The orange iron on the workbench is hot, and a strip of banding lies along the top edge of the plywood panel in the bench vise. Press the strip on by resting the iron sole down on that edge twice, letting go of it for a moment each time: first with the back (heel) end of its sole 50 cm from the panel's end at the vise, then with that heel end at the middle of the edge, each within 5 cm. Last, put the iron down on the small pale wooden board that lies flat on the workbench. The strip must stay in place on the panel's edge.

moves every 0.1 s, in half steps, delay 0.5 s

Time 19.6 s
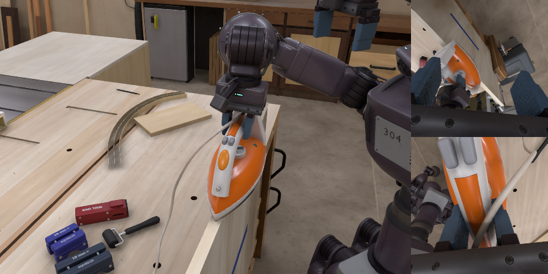C530 R518598421495600500405496531042e538573504 L568551434499600500546501411094e633535384

hold
hold
hold
hold
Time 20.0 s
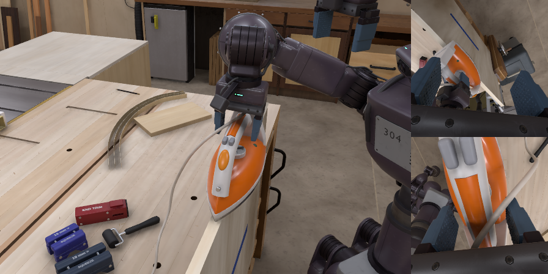C530 R518598421496600500405496531065e538573504 L568551434500600500546501411094e633535384

hold
hold
R500500500500500500460
R500500500500500500460
R500500500500500500460
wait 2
R500500500498500501460
R500500500498498501490
R500500500500498500490
R500500500500500500490
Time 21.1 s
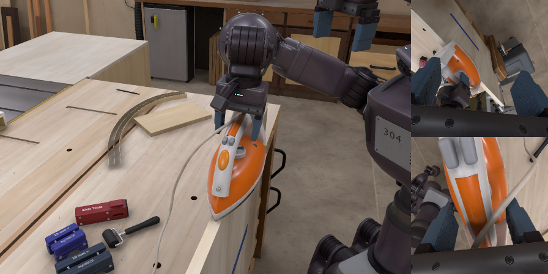C530 R518598421496600500405496531057e538573503 L568551434499600500546501411094e633535384

R503500500500500500490
hold
hold
R500500500
